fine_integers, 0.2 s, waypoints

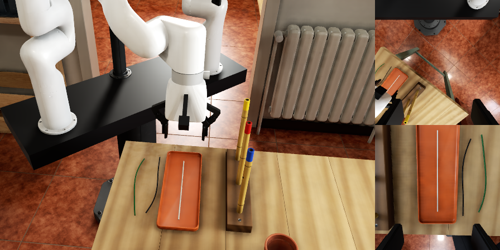R 517 -141 924, 12 -10 -99, -65 -76 0, 89. L 377 108 1188, 0 0 -100, 0 100 0, 89. Camera 1095 -595 1545, -61 49 -63, 60 80 3
51749,-14081,92371,28896,-10629,2247,8900,37650,10764,118761,8,31415,-1,8900

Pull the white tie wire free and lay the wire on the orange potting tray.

done
